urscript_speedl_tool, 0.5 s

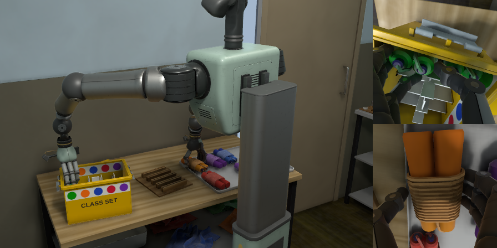R 37 933 1920, -3 100 -4, 75 5 66, 78, tips 0 -49 145, 23 46 147, 0 46 147, -23 46 147. L -497 791 1488, 3 100 -7, -50 7 86, 57, tips 0 6 143, 23 -65 147, 0 -69 146, -23 -27 147. Base. Camera 963, 0 35 94, 100 1 0

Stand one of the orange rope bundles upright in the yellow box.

speedl(in_tool([0.000, 0.000, 0.000, 0.00, 0.00, 0.00]), a=5) # right
rq_move(109) # right
set_thumb([0.000, -0.005, 0.000]) # right
set_index([0.000, 0.005, 0.000]) # right
set_middle([0.000, -0.007, -0.001]) # right
set_ring([0.000, -0.014, 0.000]) # right
speedl(in_tool([0.002, 0.001, 0.006, -0.02, 0.00, -0.02]), a=5) # left
rq_move(170) # left
set_thumb([0.000, 0.000, 0.000]) # left
set_index([0.000, -0.003, -0.002]) # left
set_middle([0.000, -0.009, -0.002]) # left
set_ring([0.000, 0.000, 0.000]) # left
set_base([0.000, 0.000, 0.000])
